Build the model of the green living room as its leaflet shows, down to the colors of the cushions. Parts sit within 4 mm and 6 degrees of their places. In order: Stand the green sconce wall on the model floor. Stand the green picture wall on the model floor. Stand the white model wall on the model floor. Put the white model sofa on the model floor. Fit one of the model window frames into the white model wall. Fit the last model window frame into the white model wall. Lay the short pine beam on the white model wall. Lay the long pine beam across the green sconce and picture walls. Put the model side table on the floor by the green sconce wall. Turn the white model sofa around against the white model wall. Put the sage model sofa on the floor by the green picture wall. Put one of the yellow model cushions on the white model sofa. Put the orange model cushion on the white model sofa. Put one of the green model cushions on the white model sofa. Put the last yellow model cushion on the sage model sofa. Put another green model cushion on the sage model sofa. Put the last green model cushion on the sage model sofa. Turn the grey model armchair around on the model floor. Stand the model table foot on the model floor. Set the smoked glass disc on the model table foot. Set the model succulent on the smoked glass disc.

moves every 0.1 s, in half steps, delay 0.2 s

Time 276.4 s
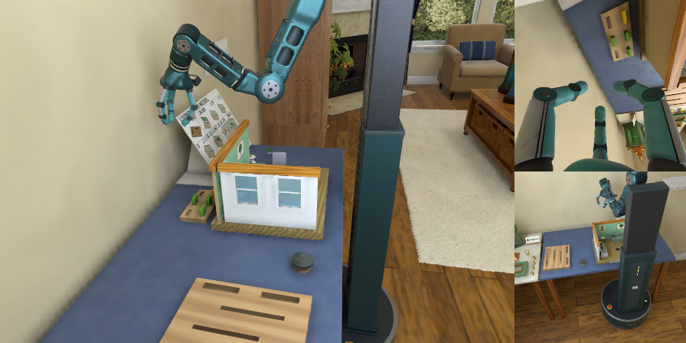C526 R431583513482596480547490412046t500469652i527516652m473516653e504562519

R501540496504482495500
R501564496506472492500
R502584494507462491500
R505606491508452486500
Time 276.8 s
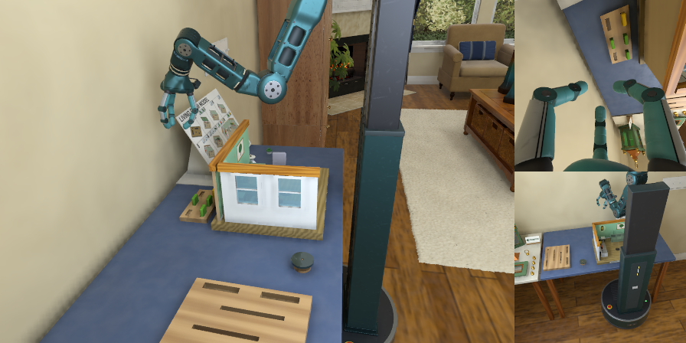C526 R432587512485597480552490415046t500469652i527516653m473516653e505563519

R509620489508446486500
R509626489510444487500
R509624489510446490500
R509610489507452491500
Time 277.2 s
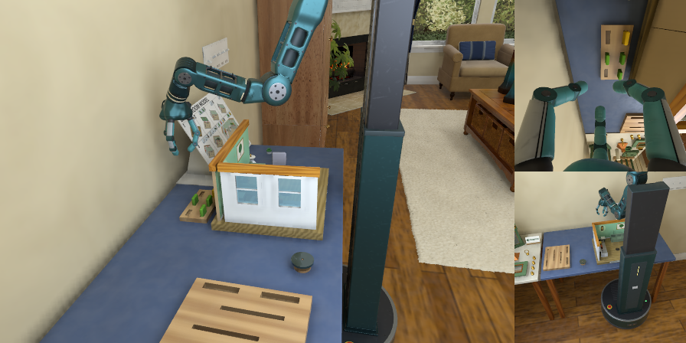C526 R434613510504599485580488442046t500469652i527516652m473516653e509565520

R509592492506458492500
R507568495505468497500
R505544497503480500500
R506522499500490500500
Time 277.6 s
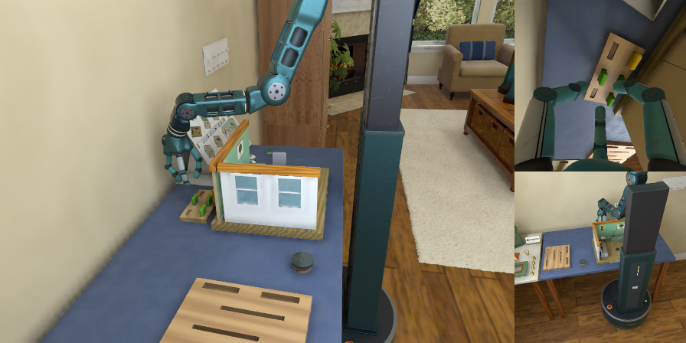C526 R436634509515599494594484469046t500469652i527516652m473516653e508564519

R503506500500496500500
hold
hold
R498514499
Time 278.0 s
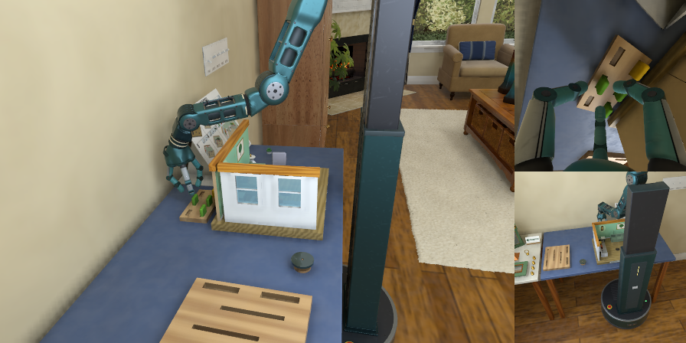C526 R437640508516599497596483478046t500469652i527516652m473516653e507564519

R496528499
R497534500
R499532502
R500526500
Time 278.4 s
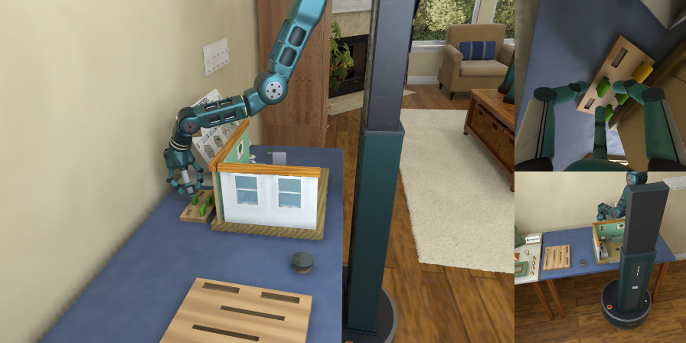C526 R436643508516599497596483478046t500469652i527516652m473516653e505563518

R500516500
hold
hold
R500500500
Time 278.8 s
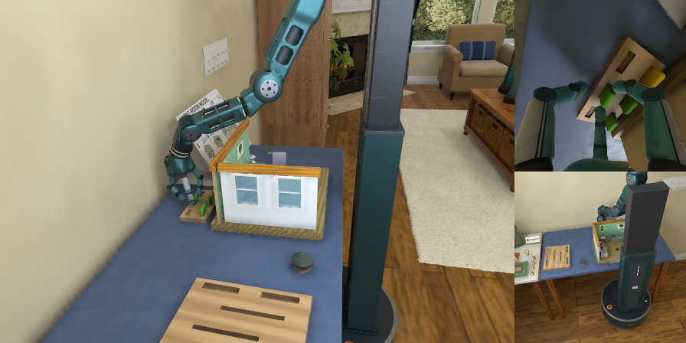C526 R436649508516599497596483478046t500469652i527516652m473516653e503561518

hold
Ri497498501m503498501
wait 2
Ri497498500m503498500
Ri496498500m504498500
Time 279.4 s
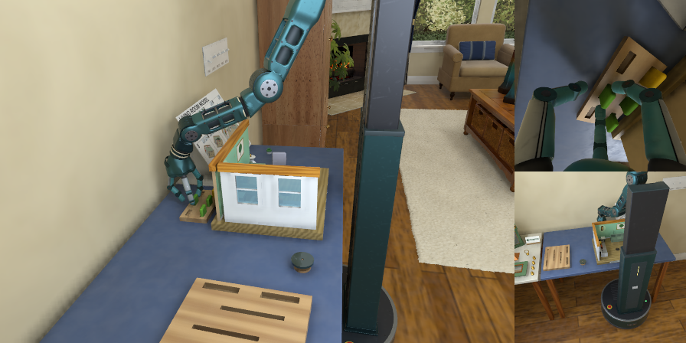C526 R436649508516599497596483478043t500469652i525514653m475515653e502561518

hold
Ri497498501m503498501
hold
Ri496498500m504498500
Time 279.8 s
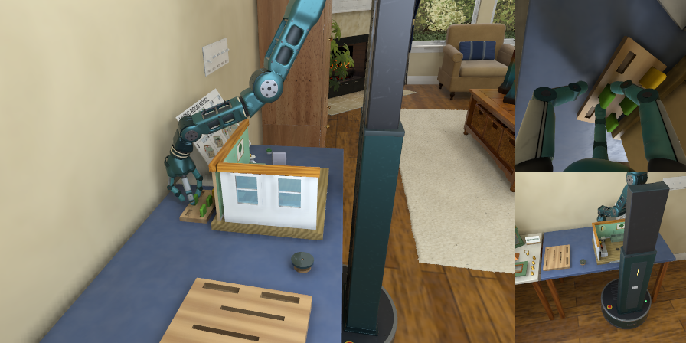C526 R436649508516599497596483478041t500469652i524514654m476514654e502561518

Rm505497499
hold
hold
R500498500
R500494500
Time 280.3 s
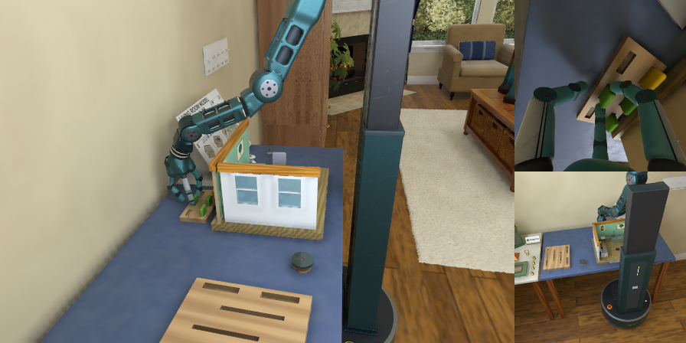C526 R436649508516599497596483478040t500469652i524514656m477513655e502561518

R500488500
R500484500
R500482500
R500484500
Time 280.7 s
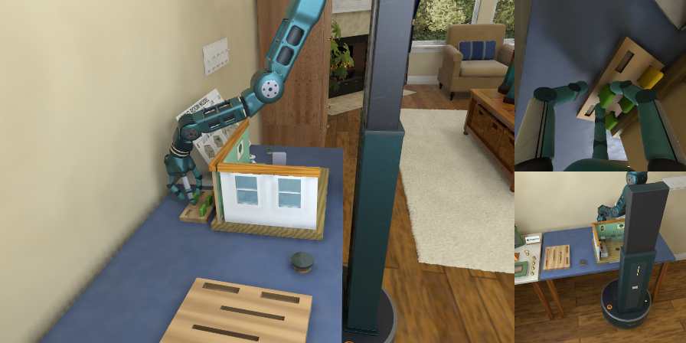C526 R436647508516599497596483478040t500469652i524514656m477513655e503562518

hold
R500498500
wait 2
R500480500499510502500
R499454502496520505500
